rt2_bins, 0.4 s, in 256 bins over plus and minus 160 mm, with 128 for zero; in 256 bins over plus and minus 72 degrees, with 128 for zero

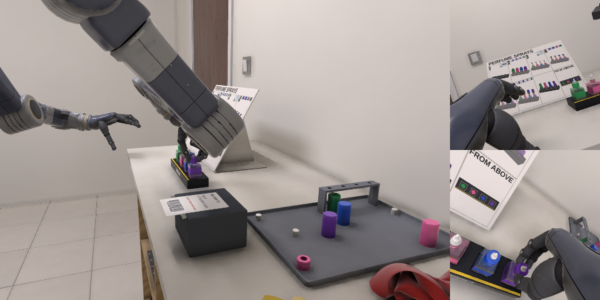R 477 -161 922, 1 1 -100, 59 -80 0, 14, tips 15 32 124, 24 60 125, 6 61 125, -10 43 56, -22 42 51. L 605 199 929, 16 -73 -66, -57 48 -66, 96, tips 15 12 123, 21 -106 124, 4 -106 125, -13 -107 122, -28 -104 102. Base. Camera -263 -584 1149, 89 39 -24, 41 -91 1

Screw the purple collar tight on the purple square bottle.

0 127 128 128 128 128 126 255 128 129 128 128 128 129 128 128 128 128 128 128 128 128 128 128 128 128 128 128 128 0 128 128 128 128 128 128 128 128 128 128 128 128 128 128 128 128 128 128
